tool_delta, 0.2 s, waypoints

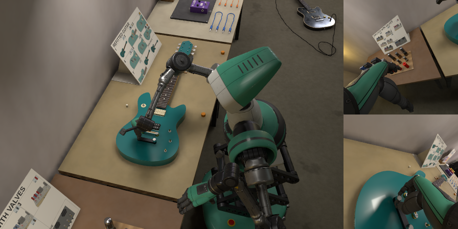R -203 1318 1076, -1 100 1, -41 -2 91, 7, tips 16 32 124, 16 62 126, 7 45 63, -10 43 56, -22 42 51. L 59 1143 613, 0 100 0, 100 0 7, 96, tips 15 12 123, 21 -106 124, 4 -106 125, -13 -107 122, -28 -104 102. Base. Camera 1400, -2 74 68, 100 3 0

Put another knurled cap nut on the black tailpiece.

R500501501500501439506t499495500i499505499m500499503r500498502l500498502 L501500500500500500500 B500500500
